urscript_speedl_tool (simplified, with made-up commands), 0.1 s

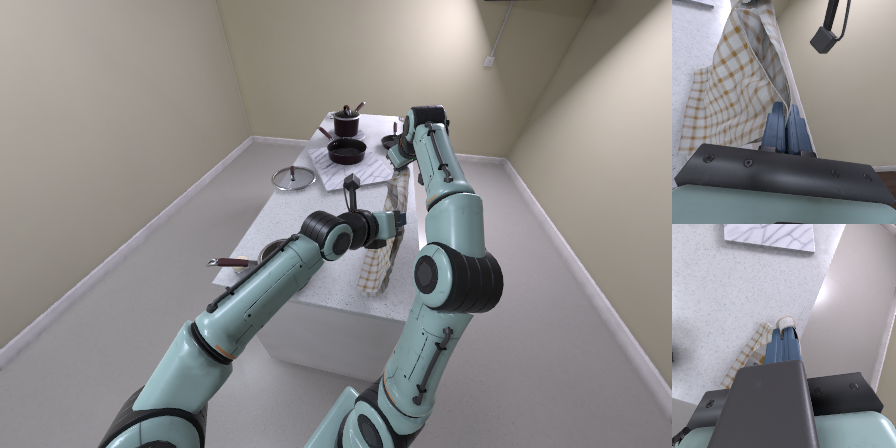R 190 336 599, 6 76 64, 87 -36 34, 2. L 142 346 375, 70 39 59, 70 -51 -50, 7. Camera 1622, 0 69 72, 100 0 0

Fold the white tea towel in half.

right: speedl(in_tool([0.053, 0.000, -0.030, -0.12, 0.16, -0.67]), a=5)
right: rq_move(255)
left: speedl(in_tool([0.058, -0.008, -0.040, 0.11, 0.09, -0.03]), a=5)
left: rq_move(240)
